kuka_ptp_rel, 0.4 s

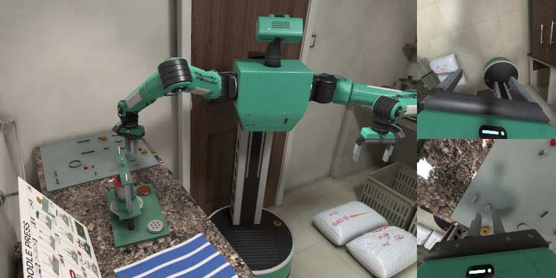R joints 116 23 106 125 83 54 -123, 172 -626 69, -1 -1 -100, -32 -95 1, 25. L joints 84 68 -72 126 96 -101 58, 448 317 188, 0 0 -100, 0 -100 0, 110. Torso joints 684. Base. Camera 1448 -392 814, -88 7 -47, 7 100 3

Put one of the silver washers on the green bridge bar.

R: PTP_REL {A1 0.09, A2 -0.19, A3 0.13, A4 0.45, A5 0.34, A6 -0.29, A7 -1.45}
